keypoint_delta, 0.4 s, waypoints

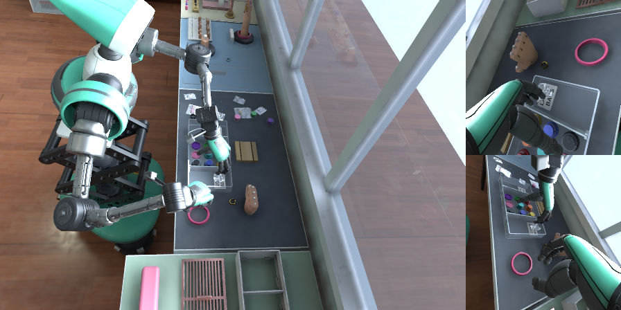R 4 911 513, 0 100 0, 59 0 81, 30, tips 16 24 124, 23 69 125, 6 70 125, -10 40 66, -21 39 60. L 58 993 737, -21 97 15, -78 -26 57, 92, tips 15 12 123, 21 -90 126, 4 -99 126, -13 -91 122, -31 -95 107. Base. Camera 1827, 11 78 62, 99 -14 0

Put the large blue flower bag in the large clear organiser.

R500500500498499496503499504t500499500i500501500m500500500r500500500l501500500 L500518500501501499501500499t500500500i500499500m500501500r500500500l500500500 B500500500
